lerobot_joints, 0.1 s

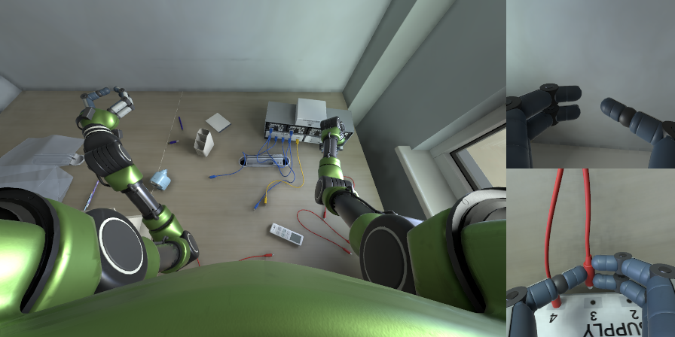R joints 14 30 60 -40 -82 -92, 640 -428 783, 9 -1 -100, 13 99 0, 4, tips 0 -12 129, 12 10 130, -12 9 131. L joints 32 1 140 -4 -41 -87, 552 422 1255, 99 -9 13, 8 99 11, 20, tips 0 19 129, 12 -18 130, -12 -18 130. Torso joints 608. Base. Head 0 62. Camera 98 0 1595, 47 0 -88, 0 -100 0
{"right_j1.pos": 13.8, "right_j2.pos": 30.1, "right_j3.pos": 59.9, "right_j4.pos": -39.6, "right_j5.pos": -81.8, "right_j6.pos": -91.5, "right_grip.pos": 3, "right_thumb_x.pos": 0.0, "right_thumb_y.pos": -12.1, "right_thumb_z.pos": 129.0, "right_index_x.pos": 11.5, "right_index_y.pos": 9.7, "right_index_z.pos": 129.9, "right_middle_x.pos": -11.5, "right_middle_y.pos": 9.0, "right_middle_z.pos": 130.7, "left_j1.pos": 32.0, "left_j2.pos": 0.6, "left_j3.pos": 140.3, "left_j4.pos": -4.4, "left_j5.pos": -40.8, "left_j6.pos": -87.2, "left_grip.pos": 16, "left_thumb_x.pos": 0.0, "left_thumb_y.pos": 19.2, "left_thumb_z.pos": 129.1, "left_index_x.pos": 11.5, "left_index_y.pos": -17.7, "left_index_z.pos": 130.4, "left_middle_x.pos": -11.5, "left_middle_y.pos": -17.7, "left_middle_z.pos": 130.1, "t1.pos": 608.4, "forward.pos": 0.0, "left.pos": 0.0, "turn_left.pos": 0.0, "pan.pos": 0.0, "tilt.pos": 61.9}

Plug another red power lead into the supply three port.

{"right_j1.pos": 13.5, "right_j2.pos": 31.8, "right_j3.pos": 56.7, "right_j4.pos": -39.8, "right_j5.pos": -79.3, "right_j6.pos": -90.6, "right_grip.pos": 0, "right_thumb_x.pos": 0.0, "right_thumb_y.pos": -3.5, "right_thumb_z.pos": 125.2, "right_index_x.pos": 11.5, "right_index_y.pos": -0.2, "right_index_z.pos": 123.9, "right_middle_x.pos": -11.5, "right_middle_y.pos": 1.0, "right_middle_z.pos": 125.6, "left_j1.pos": 32.0, "left_j2.pos": 0.6, "left_j3.pos": 140.3, "left_j4.pos": -4.4, "left_j5.pos": -40.8, "left_j6.pos": -87.2, "left_grip.pos": 16, "left_thumb_x.pos": 0.0, "left_thumb_y.pos": 19.1, "left_thumb_z.pos": 129.2, "left_index_x.pos": 11.5, "left_index_y.pos": -17.8, "left_index_z.pos": 130.3, "left_middle_x.pos": -11.5, "left_middle_y.pos": -17.7, "left_middle_z.pos": 130.0, "t1.pos": 608.4, "forward.pos": -0.1, "left.pos": 0.1, "turn_left.pos": 0.0, "pan.pos": -0.1, "tilt.pos": 61.9}
